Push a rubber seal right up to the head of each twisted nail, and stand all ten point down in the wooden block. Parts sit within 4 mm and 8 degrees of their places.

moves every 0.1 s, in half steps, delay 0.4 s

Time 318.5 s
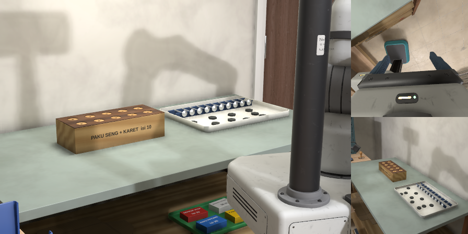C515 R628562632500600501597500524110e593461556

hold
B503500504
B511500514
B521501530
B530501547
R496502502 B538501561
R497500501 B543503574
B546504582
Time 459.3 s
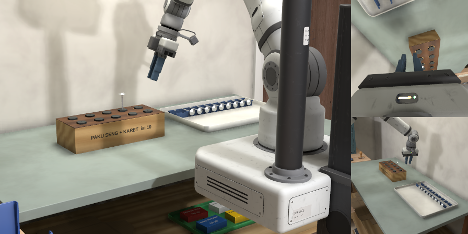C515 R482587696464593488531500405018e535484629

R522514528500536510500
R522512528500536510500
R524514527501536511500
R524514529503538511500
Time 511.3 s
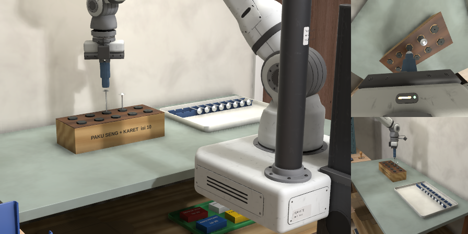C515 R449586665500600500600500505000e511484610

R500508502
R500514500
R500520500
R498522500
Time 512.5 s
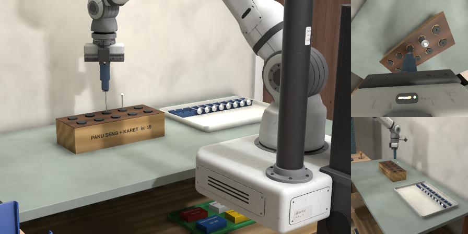C515 R448588665499600501600501505000e510485611

R500554498
R500556498
R500558500
R502558500
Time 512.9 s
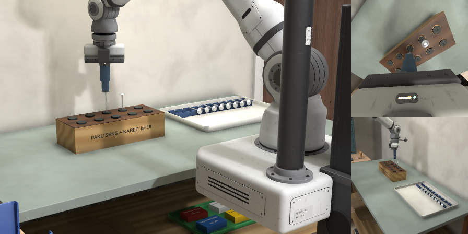C515 R448588665499600501600501505000e510485612

hold
hold
hold
hold
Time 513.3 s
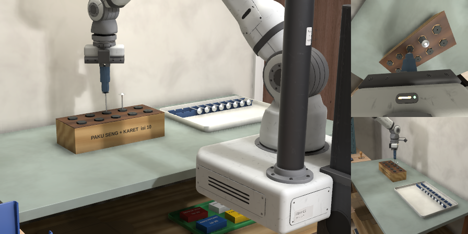C515 R448589665499600501600501505000e510486612

R500552500
hold
hold
R500550500
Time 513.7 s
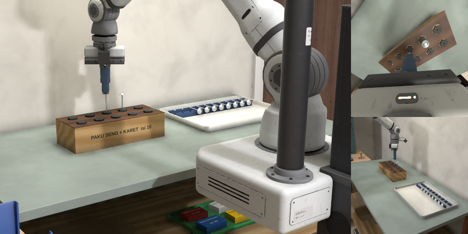C515 R448590664499600501600501505000e510486612

R500550500
R500552500
hold
R502552500
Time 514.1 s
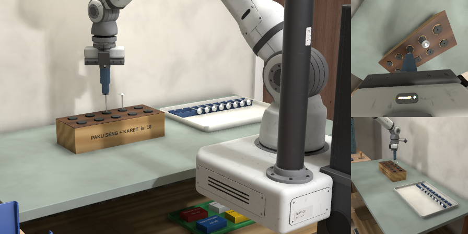C515 R448590664499600501600501505000e510486612

R502552500
R502552500
R500554500
R500554498
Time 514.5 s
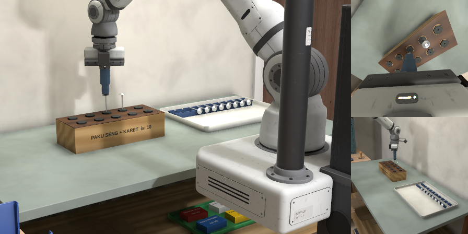C515 R448591665499600501600501505000e509486612

R502554499
hold
hold
R500548500
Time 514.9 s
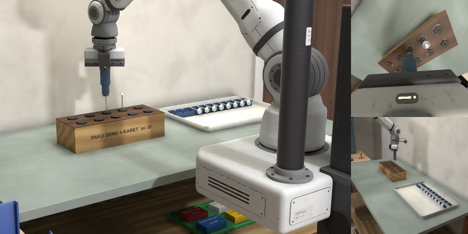C515 R448591664499600501600501505000e509486612

hold
hold
hold
hold
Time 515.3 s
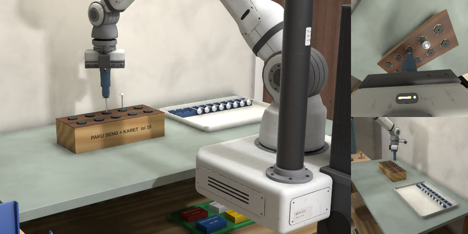C515 R448592664499600501600501505000e509487612

R500522500
R500504500
R501484502496510499500
R505466503494522500518
R516462510491530502500
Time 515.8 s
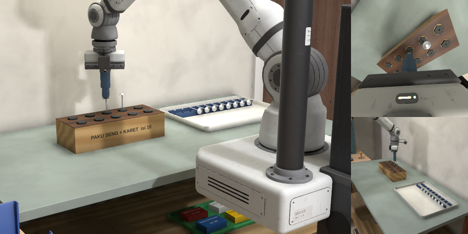C515 R448593664499600501600501505000e509487612

R526474519489534501500
R531490526489536501500
R532498529489536501500
R534500529489536503500
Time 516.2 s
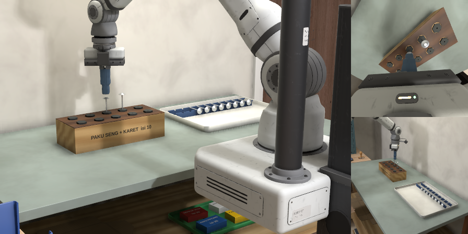C515 R449588665500600497600500494004e511485613

R534500529491536504500
R534502529491536504500
R532500529490536506500
R532500529490536506500
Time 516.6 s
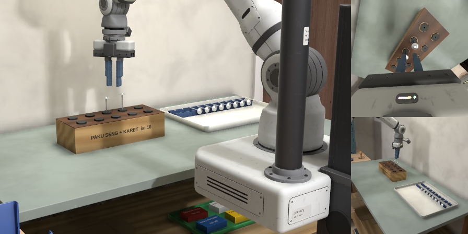C515 R456586671496599489595500468018e516485617

R534500529492536506500
R532502529492536506500
R531500531492536508500
R531502533494536509500
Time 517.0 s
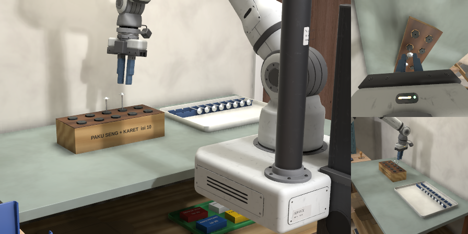C515 R463586677488598484582500443018e521485622

R531502533496536509500
R531504531496536509500
R531504531494536509500
R531506533494536509500
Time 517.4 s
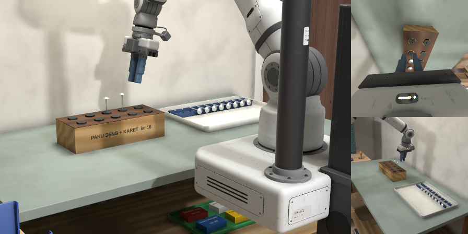C515 R470586684478596482564500423018e527485625

R531508533496536509500
R531508533498536510500
R531508533500536510500
R531512533500536510500
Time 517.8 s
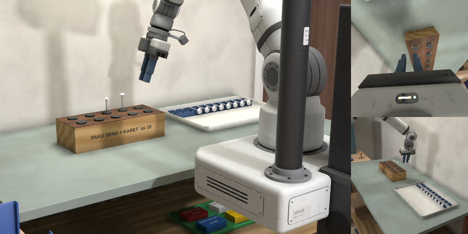C515 R477587691468593486541500409018e533485628

R531512533500536510500
R531512534500536510500
R531512534500536510500
R533514533501536511500
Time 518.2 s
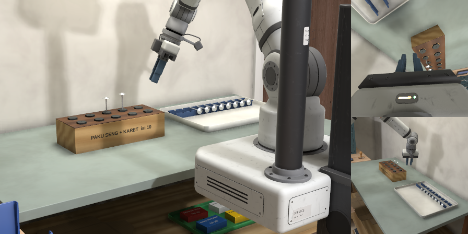C515 R483588698458590494515500401018e538484630

R532514535503536511500
R532514535504536509500
R531514534504536509500
R532512535506536510500
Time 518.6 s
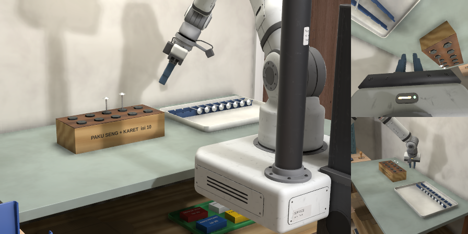C515 R490591705451587506488500401018e543484631

R535512534506536510500
R534512535506536510500
R534514535506536510500
R532514535506536508500
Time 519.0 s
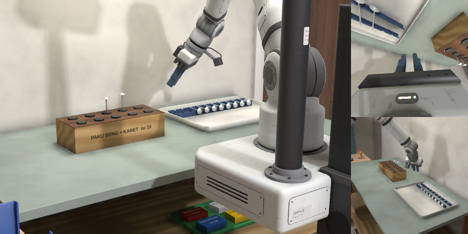C515 R497594713448582522461500408018e546484632

R534514535508536508500
R533518533508536508500
R533526531507536506500
R528538528505526503500
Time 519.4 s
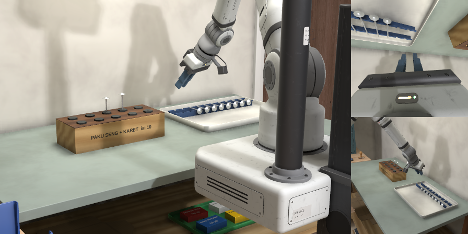C515 R505597721450577539438500422018e548485634

R523548522503516503500
R515548514503508503500
R506538508
R501520502
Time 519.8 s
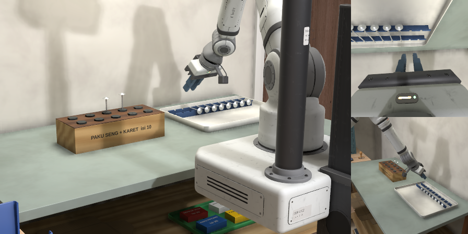C515 R512602728459573555420500440018e548489638

R502506500
hold
hold
R500518500
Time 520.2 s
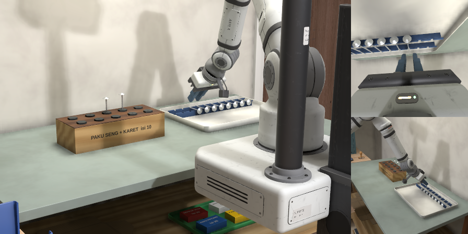C515 R514612730460571558417500444018e548494643

R500534500
R500534500
R500522500
R500514498
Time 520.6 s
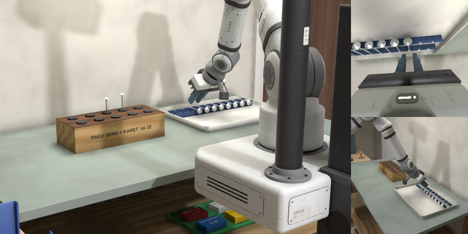C515 R515612730460571558417500444018e548495643

R500508498
hold
hold
R500500500500502500482
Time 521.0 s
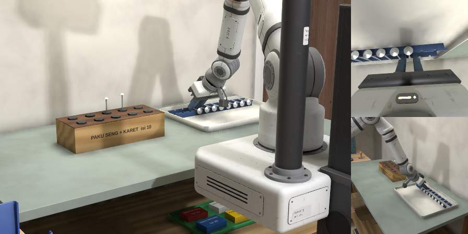C515 R515619730460571558417500444018e547499646

hold
hold
hold
hold
